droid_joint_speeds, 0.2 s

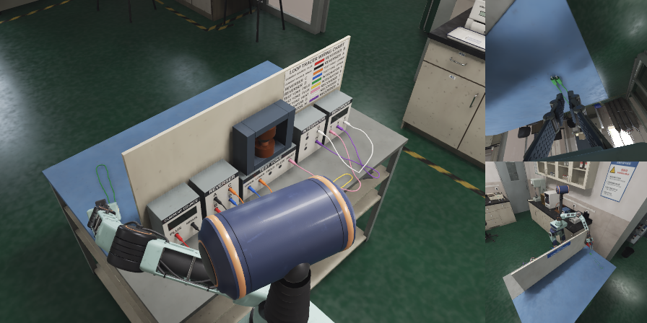R joints -41 69 -40 77 2 10 53, 779 103 910, 67 -27 -70, 36 93 -1, 12. Torso joints 422. Base. Camera -250 390 2096, 52 -49 -70, -68 -73 0

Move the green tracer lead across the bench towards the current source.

[0.38, 0.47, -0.05, -0.74, 0.04, 0.02, 0.04, 0.92, 0.000, 0.000, 0.000, 0.00]
